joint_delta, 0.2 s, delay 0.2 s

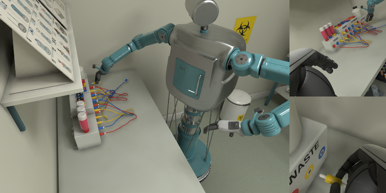R joints -6 62 -4 86 31 -64 136, 392 -626 50, 53 6 -84, -36 -88 -29, 1, tips 18 35 106, 18 57 108, 6 45 63. L joints 55 105 -70 122 142 -48 -56, 292 327 249, -18 -33 -93, -64 76 -15, 96, tips 15 12 123, 21 -106 124, 4 -106 125. Torso joints 372. Base. Camera 954 572 978, -51 -58 -64, -75 66 0

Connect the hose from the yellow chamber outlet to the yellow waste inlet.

R560472471459479484499499t501511495i502490494m500501500 L500500500500501500499500 B500500500
